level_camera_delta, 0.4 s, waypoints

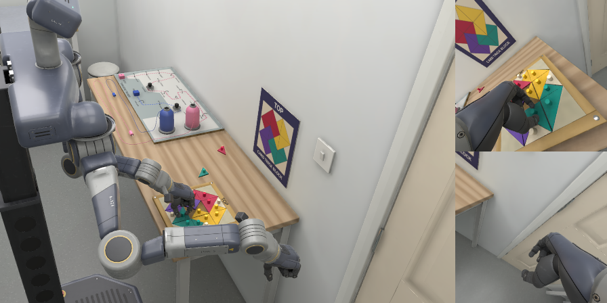R 210 951 768, 0 100 0, 90 0 45, 18, tips 15 24 125, 15 70 126, 7 43 74, -10 40 66, -22 39 60. L -75 1064 1102, 0 100 0, -89 0 -47, 6, tips 15 -31 124, 16 -62 125, 6 -44 66, -10 -41 59, -22 -40 54. Base. Camera 1094, 4 58 81, 100 -8 0

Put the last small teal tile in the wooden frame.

R500500500500500500499t500500500i500500500m500500500r500500500l501500499 L510462519500509500510t500507500i500492500m500501508r500502505l501501505 B500500500
